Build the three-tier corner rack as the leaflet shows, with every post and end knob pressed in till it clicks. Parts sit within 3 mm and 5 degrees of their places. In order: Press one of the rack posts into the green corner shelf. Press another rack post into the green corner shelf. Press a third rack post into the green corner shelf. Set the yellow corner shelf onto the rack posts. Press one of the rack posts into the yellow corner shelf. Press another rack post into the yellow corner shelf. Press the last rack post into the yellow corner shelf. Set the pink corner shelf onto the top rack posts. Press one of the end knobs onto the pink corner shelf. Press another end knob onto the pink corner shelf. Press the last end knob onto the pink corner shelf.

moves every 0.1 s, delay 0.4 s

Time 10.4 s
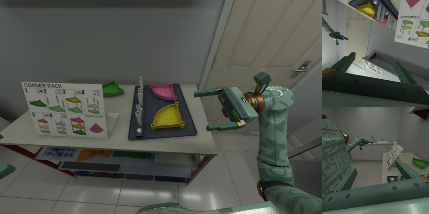C543 R530557305401507490489483598110e591606261 L411559274560506580420496560110e406591174 E494545

hold
R500497499e512492497 L500497499
R500489499e530477492 L500489499e500494502
R501481498e538462491 L501481499e499488503
R501477499e535457492 L501476499e497483502
R500476500e529457494 L500476500e496481502
R500478500e524460494 L499478501e498481501
R500484500e519463492 L500484501e501482499
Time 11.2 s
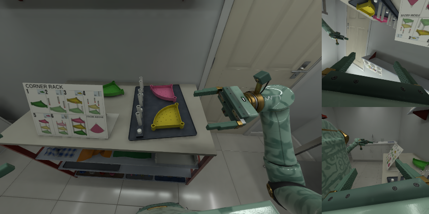C543 R529556305401507490489483598110e597604260 L411558275560506580420496560110e406593175 E494545

Re516474494
L500499500
R500500501
hold
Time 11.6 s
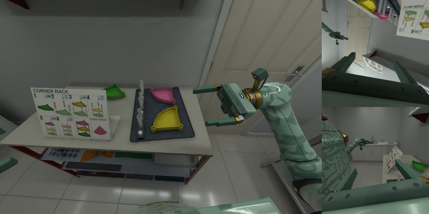C543 R529556308401507490489483598110e610595261 L411558278560506580420496560110e404595179 E494545

hold
hold
L500498500
L500497503501500498500
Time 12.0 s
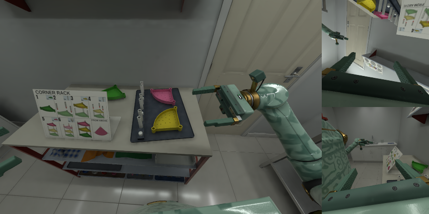C543 R529557309401507490489483598110e614591259 L411559278560506580420496560110e404594179 E494545

R500500500 L499494508502500495500
L499490512503500493500e494503510
L498486516504500491500e491502512
L497484520505500488500e490503516
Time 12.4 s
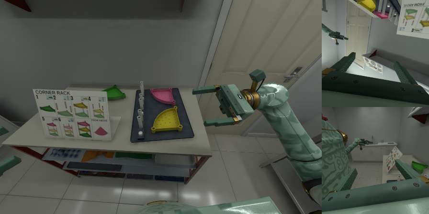C543 R529557309401507490489483598110e614591260 L411558279560506580420496560110e404594179 E494545

L495481525505500485500e489505521
L493479529504499482500e487505524
L491479533503499480500e486504527
L488479537502499478500e485503529
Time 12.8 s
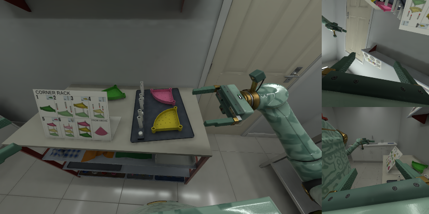C543 R529557309401507490489483598110e614591260 L410553286560492580420504560110e400596186 E494545

L484481541501497477500e485500531
L480485546498496476500e484498532
L475490550496495475500e484495533
L470495554494492474500e483492533
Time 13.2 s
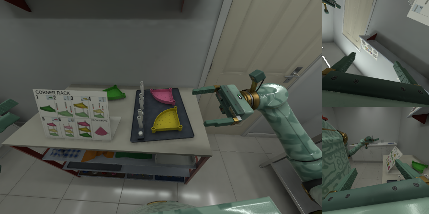C543 R529557309401507490489483598110e614591260 L406544300555472579425524561110e393597197 E494545

L466501557493490474500e483489532
L461507557492488474500
L457512554491485475500
L452514550491483476500
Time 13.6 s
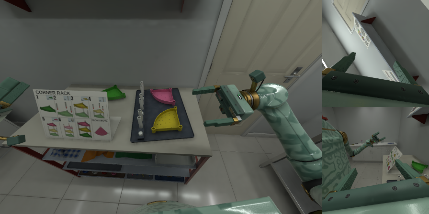C543 R529557309401507491489483598110e614591260 L395539321536459584436554555110e386595212 E494545

L448512544493482476500
L446506537495481474500e480468529
L452498528498483472500e479462526
L460490520500487470500e482460523
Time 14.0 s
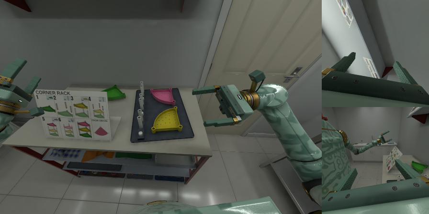C543 R529557309401507491489483598110e614591259 L380542343509460591450578539110e381591223 E494545

L470485514502491468500e485460520
L478484510503494466500e488463516
L481486506502496466500e489463512
L480490501501495466500e490463507
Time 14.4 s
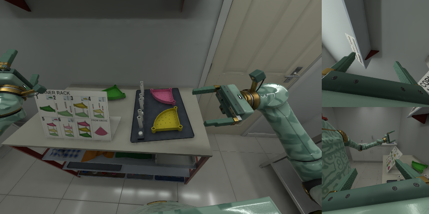C543 R529557309401507491489483598110e614591259 L358543359470470591483595526110e372574238 E494545

L478494495501493467500e492466503
L476498489501491468500e493468499
L474503483500489469500e493469494
L473508478499488469500e494473492
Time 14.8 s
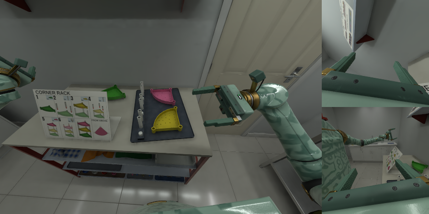C543 R529557309401507490489483598110e614591259 L349538362453487587529591529110e367559243 E494545

L473511474499486470500e495476489
L476513470499485472500e496480489
L479515467499485473500e496483487
L483517467499486474500e497488488
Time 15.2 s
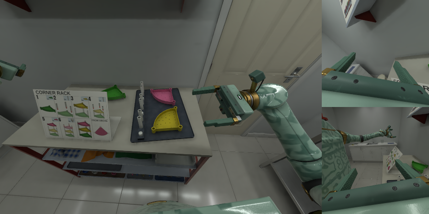C543 R529557309401507490489483598110e614591259 L340538357441508580559572536110e365549243 E494545

L485518467498485475500e497490488
L489519468498486477500e498491489
Re501498499 L493518469499487478500e498493488
L495518471499488480500e498496488
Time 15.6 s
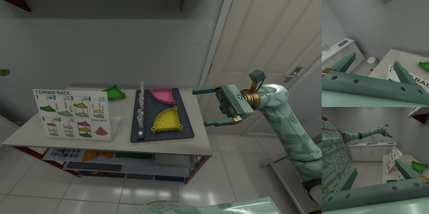C543 R529557309401507490489483598110e614591260 L329545343435539565576540552110e363539236 E494545

Re501499500 L498516474498489482500e499497490
L500514478498491485500e499498493
L501512482499492487500e499499493
L502511484499493489500
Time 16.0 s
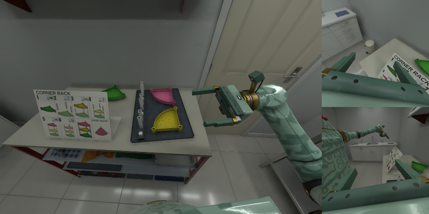C543 R529558309401507490489483598110e614591259 L326554330440561552573516566110e362537230 E494545

L502508488499495491500
L502505492499497494500
L501503495500498497500
hold
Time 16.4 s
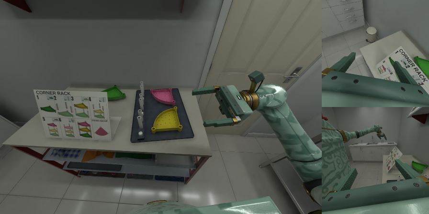C543 R529558309401507490489483598110e614591259 L326560321448573544567503574110e362536227 E494545

L500500499500500499500
hold
hold
hold
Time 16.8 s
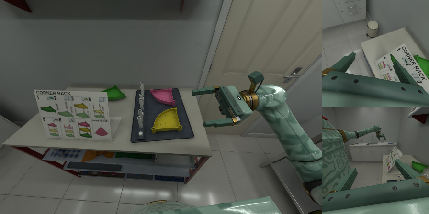C543 R529558309401507490489483598110e614591259 L327562319450576542564500577110e362537226 E494545

hold
hold
L501498499
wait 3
B500501499
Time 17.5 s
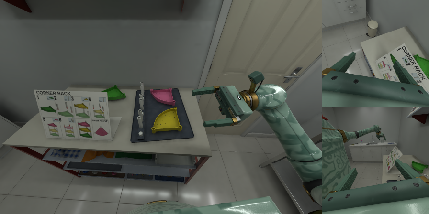C543 R529558309401507490489483598110e614591259 L327562319451577542565499576110e362537226 E494545

L500500500 B499503494
B497507486
B496511478
B495515470
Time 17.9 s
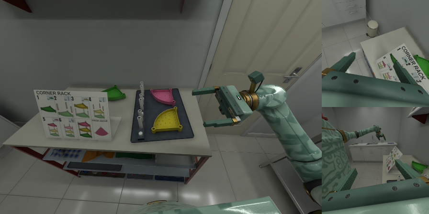C543 R529558309401507490489483598110e614591259 L327561319451577542565499576110e362537226 E494545

B494519462
B493523454
B492527448
B490530442
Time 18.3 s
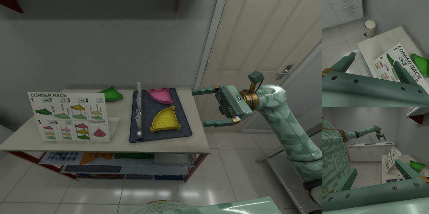C543 R529558309401507490489483598110e614591261 L327561319451577542565499576110e362537225 E494545

B490533436
B489536431
B489538426
B489540422
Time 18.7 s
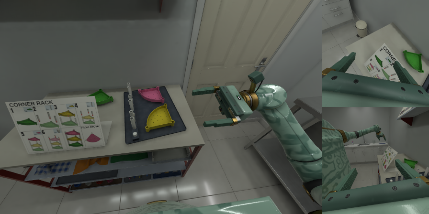C543 R529558309401507490489483598110e615591262 L327562319451577542565500576110e363537223 E494545

B488542419
B488542418
B488543416
B488543417
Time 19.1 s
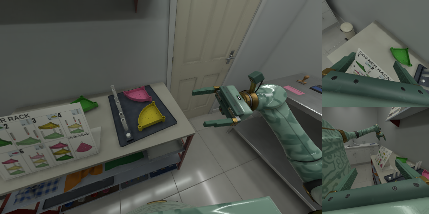C543 R529558309401507491489483598110e615591264 L327562319451577542565499576110e363537223 E494545

B488543418
B488542418
B488541421
B488539424
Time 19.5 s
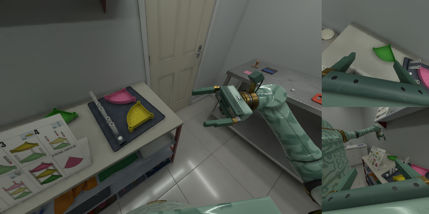C543 R529558309401507491490483598110e614591259 L327562319451577542564499576110e362537226 E494545

B489537427
B490535433
B490533437
B491529443
